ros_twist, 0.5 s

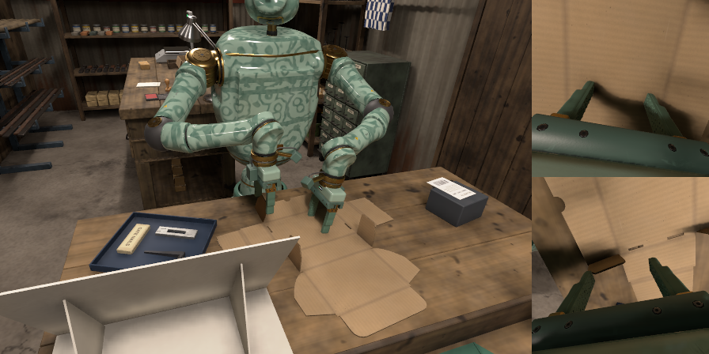R 477 -165 82, -2 1 -100, 100 1 -2, 82. L 530 -17 17, 0 -18 -98, -100 2 0, 75. Base. Camera 1202 -439 583, -82 31 -48, 35 94 2

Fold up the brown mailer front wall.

right_twist: {linear: {x: 0.081, y: 0.000, z: -0.013}, angular: {x: 0.00, y: 0.00, z: 0.00}}
right_gripper: {position: 0.080}
left_twist: {linear: {x: -0.011, y: -0.025, z: 0.154}, angular: {x: -0.01, y: 0.01, z: 0.02}}
left_gripper: {position: 0.050}
cmd_vel: {linear: {x: 0.000, y: 0.000}, angular: {z: 0.000}}
